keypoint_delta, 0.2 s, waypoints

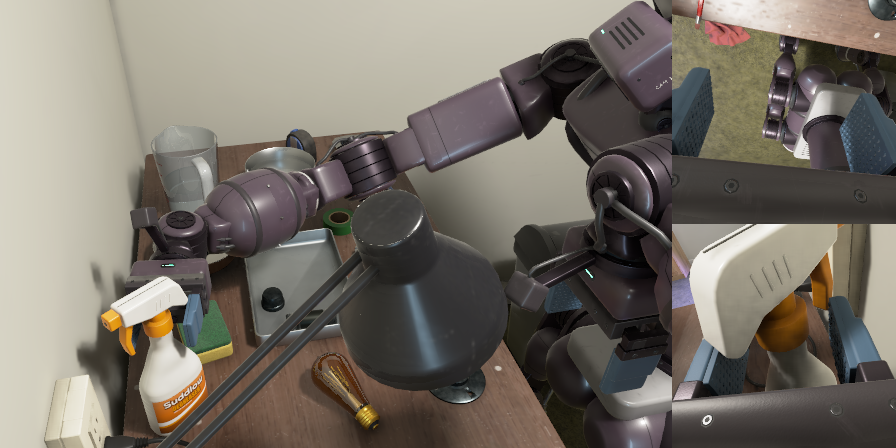R -209 524 503, 6 -1 -100, -100 0 -6, 60. L 245 433 407, 0 100 0, -21 0 98, 94. Camera 681, 0 59 81, 100 0 0

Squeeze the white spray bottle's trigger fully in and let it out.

R500500500500501500499501500 L500500500
